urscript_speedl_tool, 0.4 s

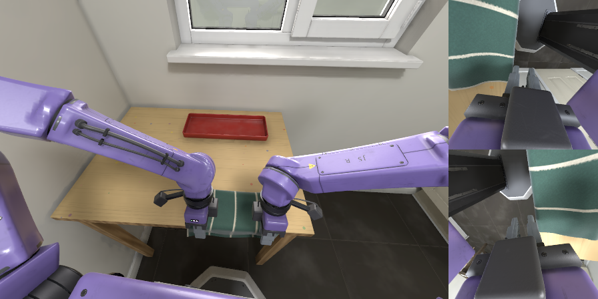R 113 497 126, -2 96 -28, 8 29 95, 20. L -64 497 141, -2 96 -28, -8 -28 -96, 19. Base. Camera 535, 0 75 66, 100 0 0

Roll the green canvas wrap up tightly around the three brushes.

speedl(in_tool([0.056, 0.149, -0.058, -0.53, 0.01, 0.00]), a=5) # right
rq_move(201) # right
speedl(in_tool([0.055, -0.148, -0.058, 0.52, 0.00, 0.00]), a=5) # left
rq_move(201) # left
set_base([0.000, 0.000, 0.000])
